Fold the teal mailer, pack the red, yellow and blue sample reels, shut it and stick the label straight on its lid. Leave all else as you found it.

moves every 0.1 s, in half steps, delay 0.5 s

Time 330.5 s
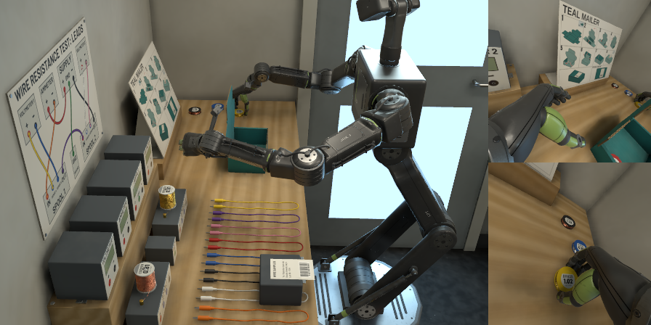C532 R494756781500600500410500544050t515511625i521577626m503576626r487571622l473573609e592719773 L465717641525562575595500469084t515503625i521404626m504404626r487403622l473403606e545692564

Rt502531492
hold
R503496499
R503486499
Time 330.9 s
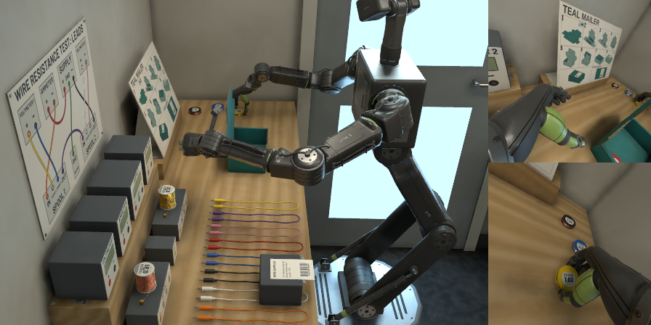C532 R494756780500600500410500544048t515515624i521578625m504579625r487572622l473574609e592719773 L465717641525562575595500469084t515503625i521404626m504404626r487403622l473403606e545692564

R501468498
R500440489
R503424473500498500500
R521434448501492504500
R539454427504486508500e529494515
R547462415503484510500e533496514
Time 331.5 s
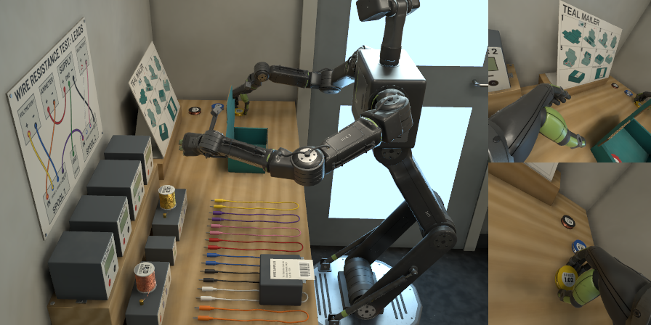C532 R494754781500600500410500544048t515515624i521578626m503579625r487571622l473573609e592719774 L465717641525562575595500469084t515503625i521404626m504404626r487403622l473403606e545692564

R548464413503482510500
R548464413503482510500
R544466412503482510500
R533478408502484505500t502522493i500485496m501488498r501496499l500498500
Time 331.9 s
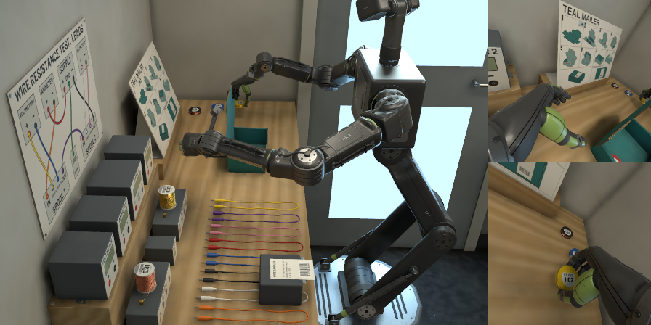C532 R496741773498600500409498541048t515515624i521578626m503579625r487571622l473573609e591716776 L465717641525562575595500469084t515503625i521404626m504404626r487403622l473403606e545692564

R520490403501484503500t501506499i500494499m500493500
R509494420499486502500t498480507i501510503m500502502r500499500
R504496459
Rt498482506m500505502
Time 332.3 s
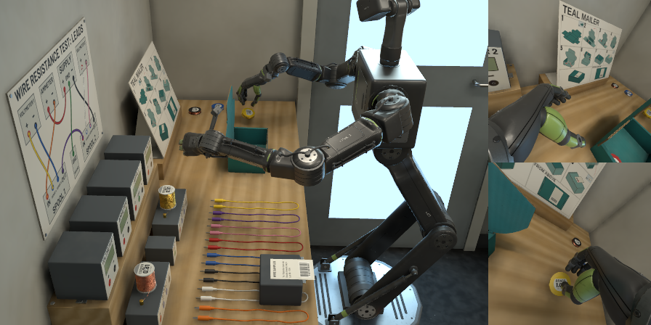C532 R506734754489599503405489528013t516538619i520563623m504570624r487571622l473573609e599715778 L465717641525562575595500469084t515503625i521404626m504404626r487403622l473403606e545692564

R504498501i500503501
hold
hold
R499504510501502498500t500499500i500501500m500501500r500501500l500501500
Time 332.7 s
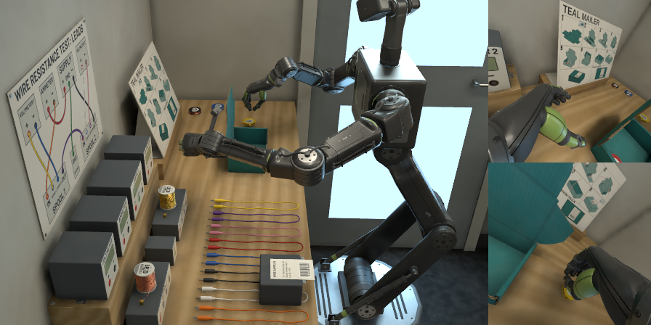C532 R509732737487599502403486518011t516537621i521562624m504565624r488568621l473571609e595719775 L465717641525562575595500469084t515503625i521404626m504404626r487403622l473403606e545692564

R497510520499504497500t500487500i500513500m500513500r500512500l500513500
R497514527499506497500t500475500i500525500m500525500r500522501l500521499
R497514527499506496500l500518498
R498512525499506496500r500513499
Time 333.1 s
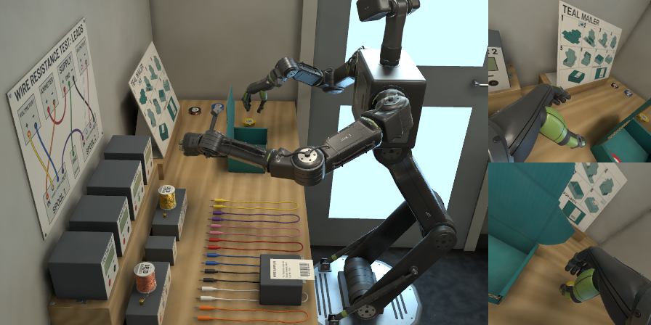C532 R510732737487599502403487518028t515525625i521568625m504568625r487569621l473571609e595719774 L465717641525562575595500469084t515503625i521404626m504404626r487403622l473403606e545692564

R498512525499506497500r500506499l500504498
R497512527499506497500
R497512527501506496500
R498512525501506496500
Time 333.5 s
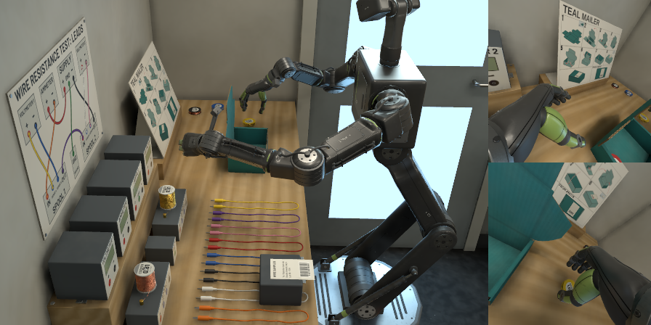C532 R509734740489599502403488521053t514513625i521581626m504581626r487580622l473584610e596719775 L465717641525562575595500469084t515503625i521404626m504404626r487403622l473403606e545692564

R498514525499504497500
R498514525499504497500
R497512527499506497500
R495512526499506496500
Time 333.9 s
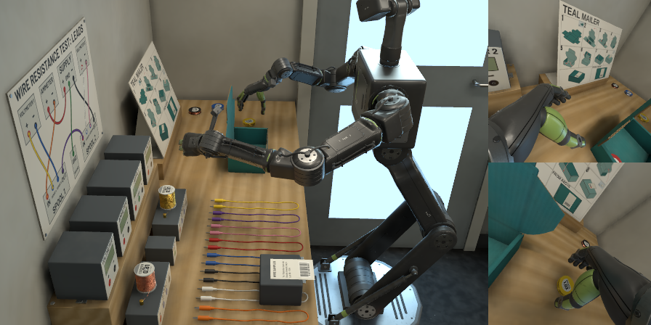C532 R508737747492600502404492525078t514500625i521593625m504593625r487594622l473592608e598718776 L465717641525562575595500469084t515503625i521404626m504404626r487403622l473403606e545692564

R496512522501506496500
R500506513
hold
hold
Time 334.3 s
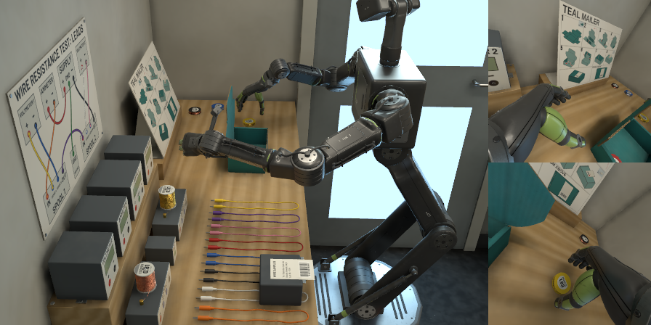C532 R507741753495600501404495529078t514500625i521593625m504593625r487594622l473592608e599718777 L465717641525562575595500469084t515503625i521404626m504404626r487403622l473403606e545692564

hold
R497522501499500497500
R494546504496500494500
R497550501498500495500
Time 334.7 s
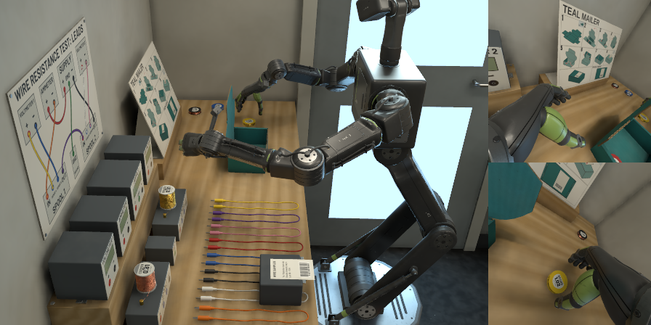C532 R506743757497600502405497532078t514500625i521593625m504593625r487594622l473592608e599718777 L465717641525562575595500469084t515503625i521404626m504404626r487403622l473403606e545692564

R500540500
R501528498
R503518499
R503508499
hold
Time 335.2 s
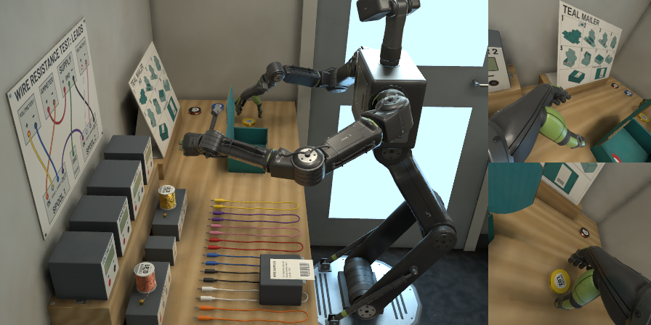C532 R505748757499600500405499532078t514500625i521593625m504593625r487594622l473592608e599719776 L465717641525562575595500469084t515503625i521404626m504404626r487403622l473403606e545692564

hold
Rt501510500i500488500m500488500r500488500l499487501
hold
Rt500509500i500489500m500488500r500488500l500489500
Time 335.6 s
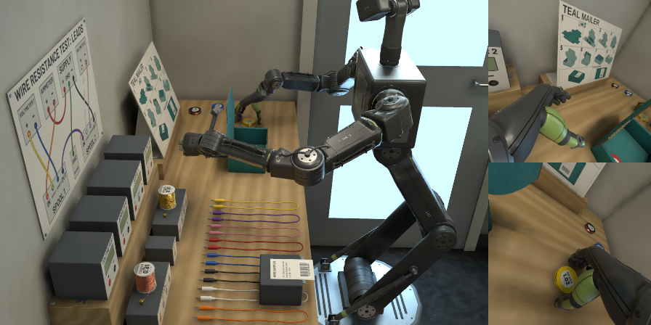C532 R505756758500600500405500532078t514500625i521593625m504593625r487594622l473592608e600721774 L465717641525562575595500469084t515503625i521404626m504404626r487403622l473403606e545692564

Rt500509500i500488500m500488500r500488500l500491499
Rt500509500i500488500m500488500r500488500l500490500
Rt500497500i500501500m500488500r500488500l500495500
Rt500505499i500497499m500501499r500498500l500502500
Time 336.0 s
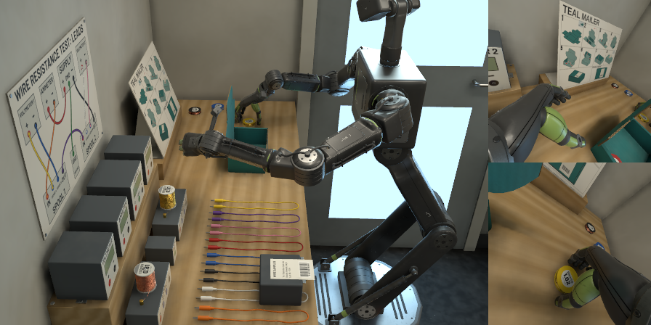C532 R505756758500600500405499532067t515505625i521586626m504588625r487587622l473584610e600722774 L465717641525562575595500469084t515503625i521404626m504404626r487403622l473403606e545692564

Rt501519497i500492498m500499498
Rt502532494i499485497m500497498
Rt502532494i499483497m500493499
Rt502532493i499479496m501488498r500498500l500497500
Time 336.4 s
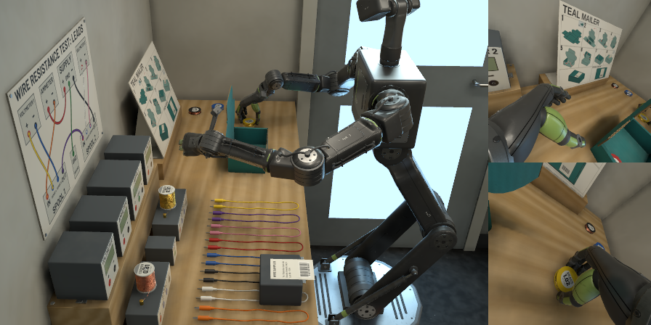C532 R505756758500600500405499532051t515510625i521577626m504576626r487572622l473571609e600722774 L465717641525562575595500469084t515503625i521404626m504404626r487403622l473403606e545692564

Rr500497500
hold
hold
R503486499
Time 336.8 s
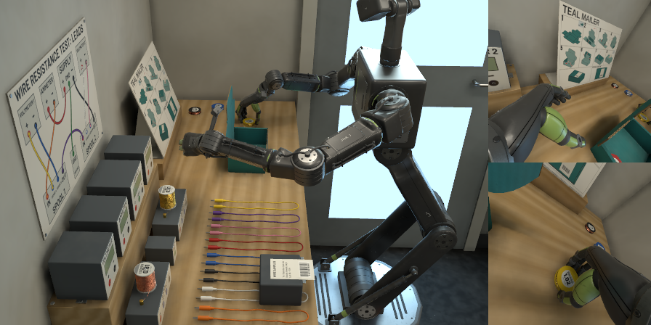C532 R505756757500600500405500532049t515514624i521577625m504578625r487572622l473574609e600722774 L465717641525562575595500469084t515503625i521404626m504404626r487403622l473403606e545692564

R503468497
R500438494
R501420485
R508426465502496505500
R520444445503492510500
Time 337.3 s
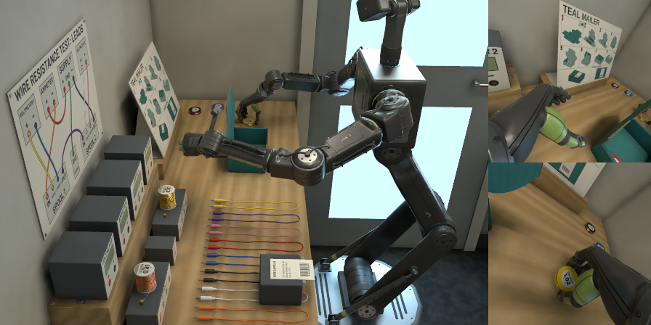C532 R505756757500600500405500532049t515513624i521577625m504577625r487569622l473571609e600722774 L465717641525562575595500469084t515503625i521404626m504404626r487403622l473403606e545692564

R524452439504490512500
R523454436503490514500
R517468430501488509500
R510484425501486504500
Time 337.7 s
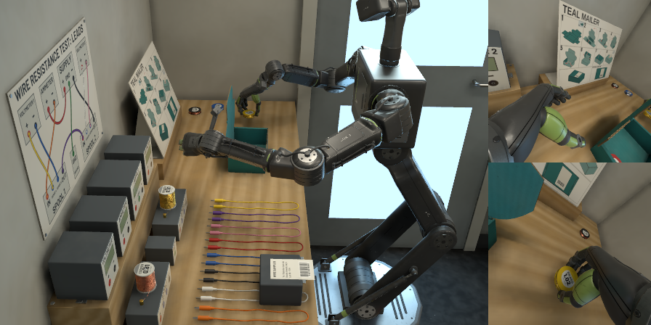C532 R505743755499600500405499532049t515513624i521577625m504577626r487569622l473571609e597719775 L465717641525562575595500469084t515503625i521404626m504404626r487403622l473403606e545692564

R507490422501484504500
R506490424501484504500
R509490422501484504500
R509490422501486504500
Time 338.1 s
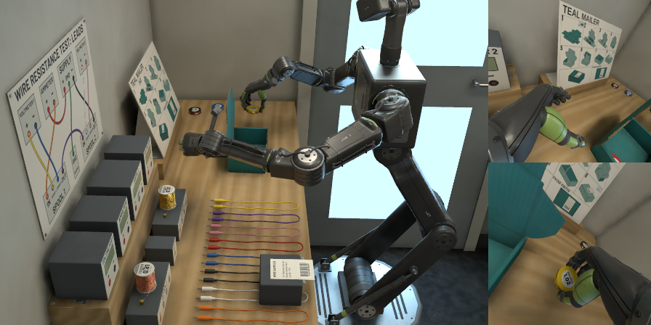C532 R509733742490599503404489525049t515513624i521577625m504577626r487569622l473571609e596719775 L466717641525562575595500469084t515503625i521404626m504404626r487403622l473403606e545692564

R501494420499490502500
R494498417499496502500
R492500414
R492500416
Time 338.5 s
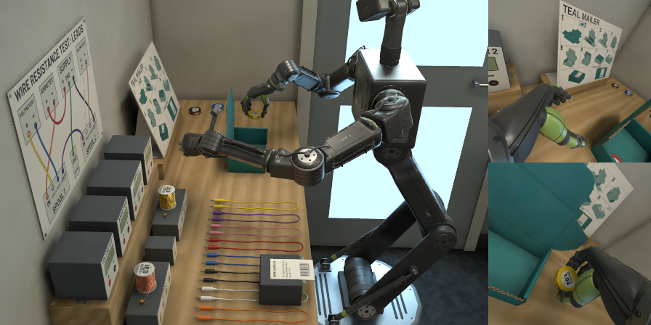C532 R510731725486599502402486513049t515513624i521577625m504577626r487569622l473571609e590723770 L465717641525562575595500469084t515503625i521404626m504404626r487403622l473403606e545692564

R492500416t504532493
R491504418501500498500e453506436
R486526438500500489500
R480550461497500480500
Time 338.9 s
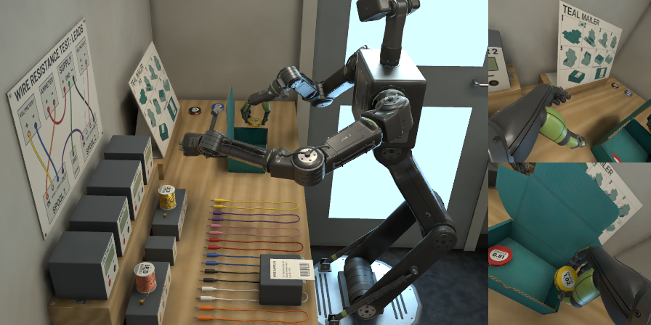C532 R510731707484599501402484508049t515513624i521577625m504577626r487569622l473571609e580728760 L465717641525562575595500469084t515503625i521404626m504404626r487403622l473403606e545692564

R485566482497500480500
R495572496497500484500
R501564503
R503552503
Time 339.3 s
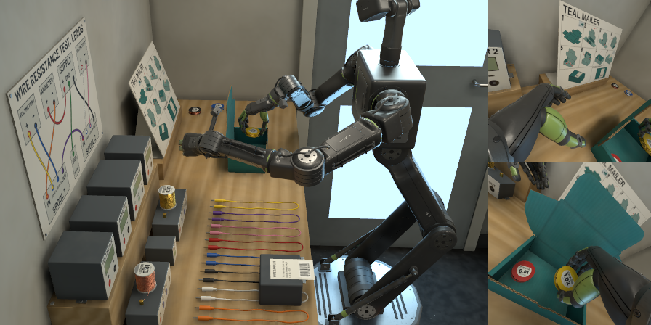C532 R507733689486599502401486508049t516513625i521577625m504577626r487569622l473571609e570731745 L465717641525562575595500469084t515503625i521404626m504404626r487403622l473403606e545692564

R504536501500500500500
R503522499t502532493m500489497
R502510501
hold
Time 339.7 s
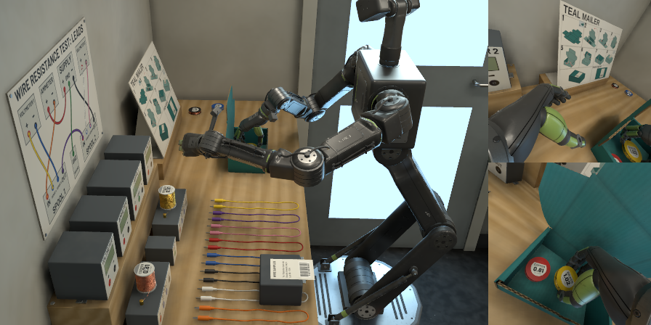C532 R505748685500600500400500508049t516513625i521577625m504577626r487569622l473571609e569733739 L465717641525562575595500469084t515503625i521404626m504404626r487403622l473403606e545692564

hold
R502498501t500517498i500490499m500494499
R502496501t500499500i500499500m500499500
R502494501t500498500i500502500m500502500r500502500l500502500
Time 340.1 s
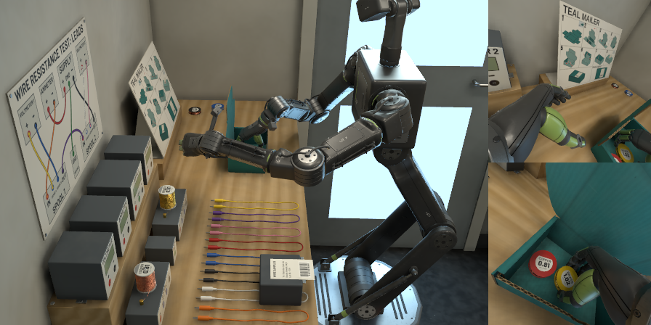C532 R505755686500600500400500508049t516513625i521577625m504577626r487569622l473571609e573736740 L465717640525562575595500469084t515503625i521404626m504404626r487403622l473403606e545692564

R502492501t500496500i500504500m500504500r500505500l500505500
R502486501t500492500i500510500m500511500r500512500l500515500
R502480501t500486499i500515499m500515499r500520501l500521498
R502460501501500503500t499491499
R504438501501500504500t499497500i500506500m500506500r500512499
R507426505500500511500l500502499e473478503
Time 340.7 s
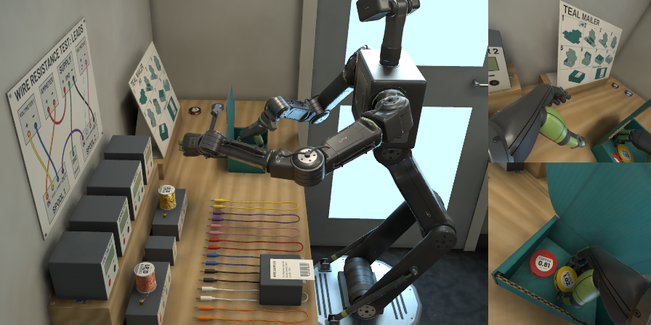C532 R505755686500600500400500508051t516511625i521578626m504577626r487569622l473571609e574736740 L465717640525562575595500469084t515503625i521404626m504404626r487403622l473403606e545692564

R511424510501500515500
R519434530503500516500t500501500i500499500
R524446551502500513500
R520470569
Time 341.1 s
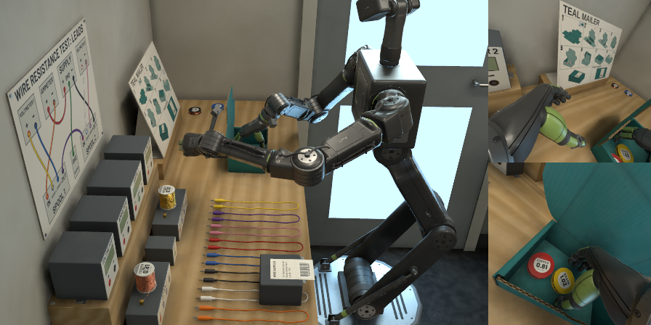C532 R505750686499600500400499508078t516499624i521592625m504592625r487588623l472593608e572735739 L465717641525562575595500469084t515503625i521404626m504404626r487403622l473403606e545692564

R513488581499500502500
R511498587
R511498587
R512496585
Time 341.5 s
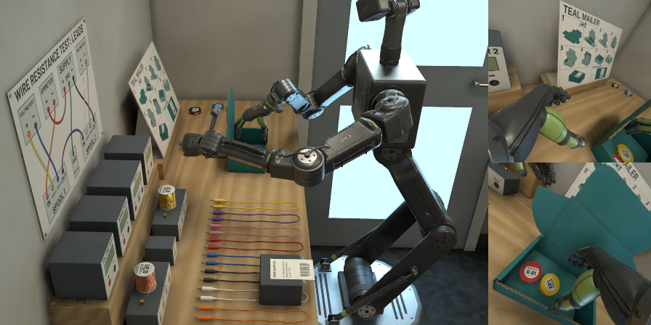C532 R507735689489599501401489508079t515500625i521594626m504594626r487593621l472594607e568731742 L465717640525562575595500469084t515503625i521404626m504404626r487403622l473403606e545692564

R510496584
R501500587501506498500e550468556
R489502591501510498500
R482502591499512497500
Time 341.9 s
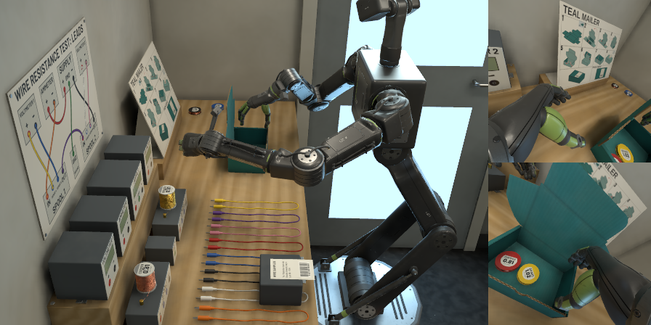C532 R510731705486599501401486508078t515500624i521593625m504594626r487593621l472594607e577729756 L465717641525562575595500469084t515503625i521404626m504404626r487403622l473403606e545692564

R482502591499512497500
R482500591501512498500
R480500593501512496500
R468504589503510497500
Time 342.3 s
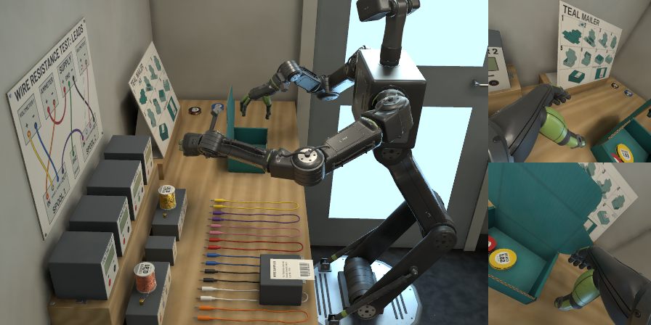C532 R511731724487599501401487510078t515500624i521593625m504594626r487593621l472594607e589723770 L465717641525562575595500469084t515503625i521404626m504404626r487403622l473403606e545692564

R453506583505506498500
R443506582506504496500
R441506581506504496500
R444508580507504498500
